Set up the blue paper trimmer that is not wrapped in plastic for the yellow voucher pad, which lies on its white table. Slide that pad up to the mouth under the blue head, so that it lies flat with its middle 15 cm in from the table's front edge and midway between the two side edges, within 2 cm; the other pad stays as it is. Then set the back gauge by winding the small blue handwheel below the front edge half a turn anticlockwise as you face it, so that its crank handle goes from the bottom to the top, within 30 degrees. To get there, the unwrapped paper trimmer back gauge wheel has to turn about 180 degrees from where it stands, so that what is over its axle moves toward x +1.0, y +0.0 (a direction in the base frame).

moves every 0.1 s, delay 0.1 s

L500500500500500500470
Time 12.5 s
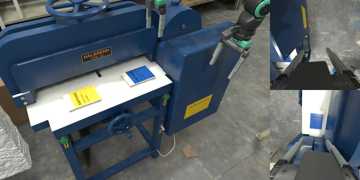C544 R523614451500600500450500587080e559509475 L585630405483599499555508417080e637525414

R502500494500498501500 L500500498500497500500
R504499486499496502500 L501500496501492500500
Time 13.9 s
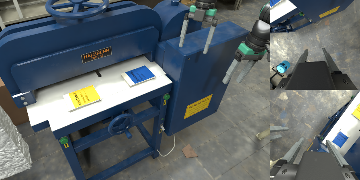C544 R561611411490596476411502545080e586520474 L591629387482598496589518542050e639525411

R562505509494483501500 L514500475509441503500
R558505518495484500500 L515500476510441503500
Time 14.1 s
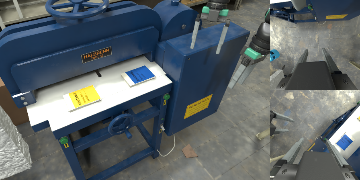C544 R569611411491596473407502538080e589521477 L593629384482598496576517563050e639525411

R553506529496485500500 L516500476510440503500
R547506537497486500500 L517500477510440504500
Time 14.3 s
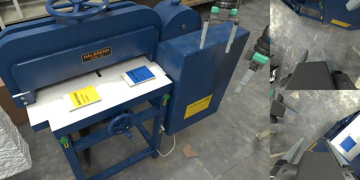C544 R580612415493595469404503528080e594524487 L595629379482598495545512589050e639525409

R541506546498488500500 L518499477509440504500
R535506553499490500500 L518499478509441504500
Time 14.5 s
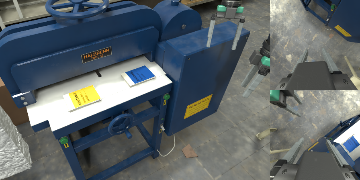C544 R587613422495594467402502521080e596525495 L598629375481598495513508599050e640525409

R528505558500491499500 L518499479509443504500
R521504559501493499500 L518500481508447504500
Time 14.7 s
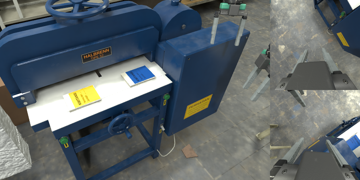C544 R592614431497594467401502516080e597526504 L601629372481598494482503598050e641525409

R515502556501494499500 L516500484507453503500
R511501550502496500500 L514500487506460503500
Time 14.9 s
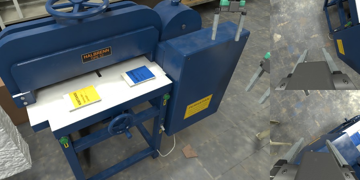C544 R594614438498594467401503513080e598525508 L603629370480598493461499592050e641525408

R507500541502497500500 L511500489505468502500
R504499532 L509500492504476502500
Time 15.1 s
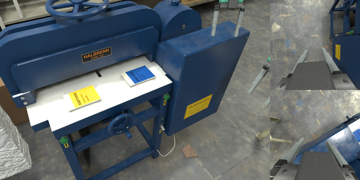C544 R596614447499595468401503510080e598524519 L606629367481598492439494579050e641525408

R503499521 L506500494502484501500
R501500512
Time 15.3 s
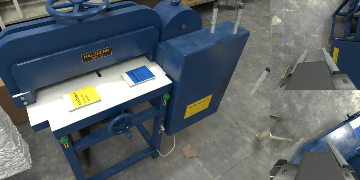C544 R597614451500595469400503510080e597523522 L607629366481598492430492571050e642525408

hold
R500500501
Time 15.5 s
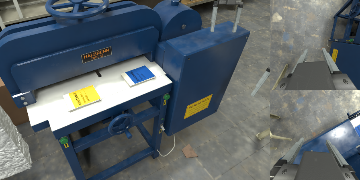C544 R597614452500595469400503510080e597523523 L607629366481598491429492569050e642525408

hold
hold
R500500500
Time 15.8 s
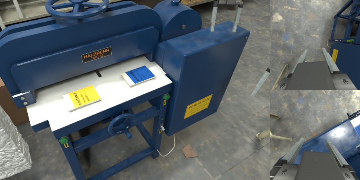C544 R597614453500595469401503510080e597523523 L607629366481598491428493569050e642525408

B500501496
B499503489
B498506481
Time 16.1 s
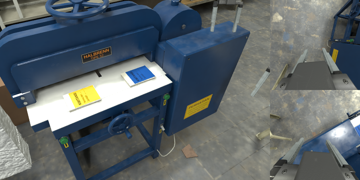C544 R597614453499595469401503511080e598523523 L606629366481598491429493570050e641525407

B498508473
B498510465
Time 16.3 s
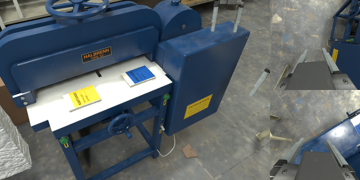C544 R598614452499595469401503513080e600523523 L605629366481598492431493572050e641525406

B498512458
B497515451
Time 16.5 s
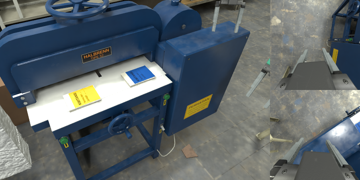C544 R599614452496595469402503520080e607523522 L601629365480598493436493576050e639525403

B496517445
B496519438
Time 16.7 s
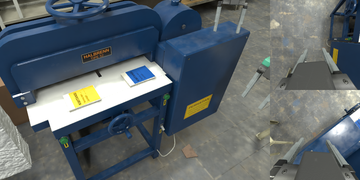C544 R601614451494595469404503527080e614523521 L596629364480598494442493581050e637525399

B496520433
B496521427
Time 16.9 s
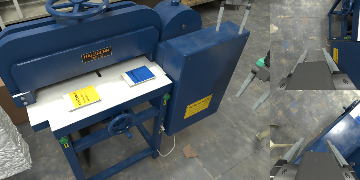C544 R603614450491595470407503536080e622523518 L590629364479598496449493586050e634525395

B495523423
B495524419
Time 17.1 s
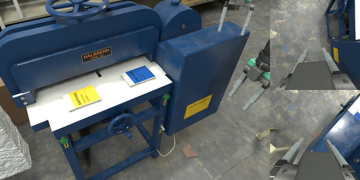C544 R605614449488595471411503545080e631523514 L583629365479598498459493591050e631525391

B495526416
B496526412
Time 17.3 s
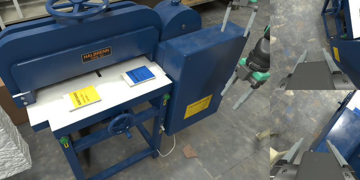C544 R607614447486595472415503553080e636523512 L578629365479598500466493594050e628525388

B496527410
B495527409
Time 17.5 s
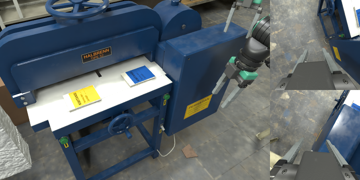C544 R610614445482595475424503565080e651523502 L568629368479598503481493598050e620525382

B495527408
B495527408
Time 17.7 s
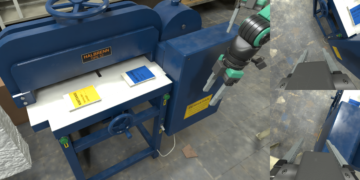C544 R612614442479595477433503574080e660523494 L561629371480598506494493600050e614525379

B495528409
B495527410
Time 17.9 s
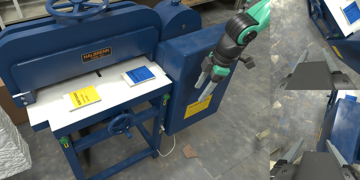C544 R613614440476595480443503582080e667523485 L554629376481598508507493600050e608525376

B495526412
B496525415
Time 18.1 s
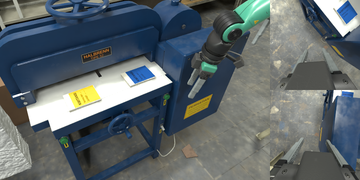C544 R614614437474595483454503589080e674523475 L547629381482598511519493598050e601525375

B496525419
B496524422
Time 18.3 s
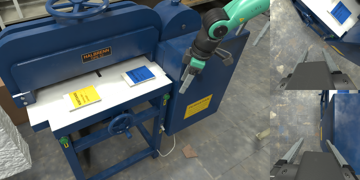C544 R615614434472595486464503593080e678523465 L542629386483598513530493595050e595525374

B495522427
B496520432
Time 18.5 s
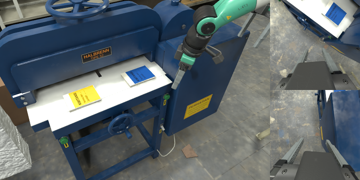C544 R615614432471595489472503596080e680523460 L539629390484598514538493592050e592525374

B496518438
B497516444
